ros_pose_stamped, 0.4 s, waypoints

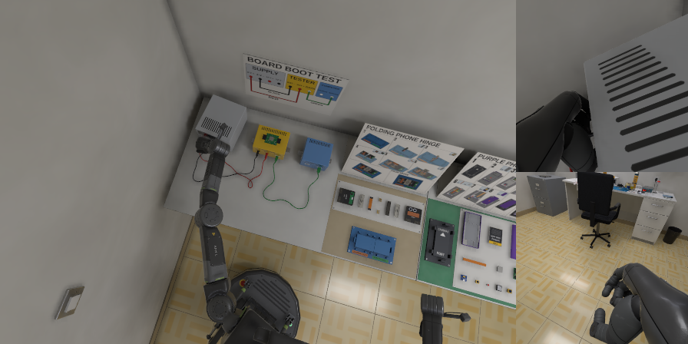R 503 -518 102, 24 -44 -87, -87 -49 0, 10, tips 17 29 106, 18 65 108, 7 44 74, -10 41 66, -22 39 60. L 532 761 31, 22 9 -97, 38 -93 0, 0, tips 14 -37 106, 19 -55 108, 7 -45 62, -10 -43 56, -23 -42 51. Base. Camera 286 246 1416, 20 16 -97, 63 -78 0
right_pose: {position: {x: 0.5025, y: -0.5179, z: 0.1024}, orientation: {x: 0.833, y: -0.489, z: 0.223, w: 0.133}}
right_gripper: {position: 0.0098}
right_thumb: {thumb_x: 0.0173, thumb_y: 0.0294, thumb_z: 0.1062}
right_index: {index_x: 0.0177, index_y: 0.0649, index_z: 0.1077}
right_middle: {middle_x: 0.0067, middle_y: 0.0436, middle_z: 0.0740}
right_ring: {ring_x: -0.0100, ring_y: 0.0406, ring_z: 0.0657}
right_little: {little_x: -0.0217, little_y: 0.0387, little_z: 0.0596}
left_pose: {position: {x: 0.5321, y: 0.7613, z: 0.0312}, orientation: {x: -0.974, y: -0.191, z: -0.117, w: 0.025}}
left_gripper: {position: 0.0000}
left_thumb: {thumb_x: 0.0137, thumb_y: -0.0366, thumb_z: 0.1056}
left_index: {index_x: 0.0187, index_y: -0.0552, index_z: 0.1079}
left_middle: {middle_x: 0.0065, middle_y: -0.0453, middle_z: 0.0623}
left_ring: {ring_x: -0.0103, ring_y: -0.0433, ring_z: 0.0558}
left_little: {little_x: -0.0226, little_y: -0.0424, little_z: 0.0507}
base: {forward: 0.0000, left: 0.0000, turn_left: 0.000}

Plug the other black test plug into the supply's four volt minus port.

right_pose: {position: {x: 0.5033, y: -0.5176, z: 0.1021}, orientation: {x: 0.833, y: -0.489, z: 0.222, w: 0.133}}
right_gripper: {position: 0.0100}
right_thumb: {thumb_x: 0.0174, thumb_y: 0.0290, thumb_z: 0.1059}
right_index: {index_x: 0.0173, index_y: 0.0654, index_z: 0.1075}
right_middle: {middle_x: 0.0067, middle_y: 0.0436, middle_z: 0.0741}
right_ring: {ring_x: -0.0101, ring_y: 0.0406, ring_z: 0.0658}
right_little: {little_x: -0.0215, little_y: 0.0387, little_z: 0.0596}
left_pose: {position: {x: 0.5409, y: 0.7603, z: 0.0318}, orientation: {x: -0.977, y: -0.177, z: -0.120, w: 0.022}}
left_thumb: {thumb_x: 0.0205, thumb_y: -0.0564, thumb_z: 0.0933}
left_index: {index_x: 0.0233, index_y: -0.0356, index_z: 0.0923}
left_middle: {middle_x: 0.0065, middle_y: -0.0452, middle_z: 0.0624}
left_ring: {ring_x: -0.0104, ring_y: -0.0434, ring_z: 0.0557}
left_little: {little_x: -0.0223, little_y: -0.0423, little_z: 0.0508}
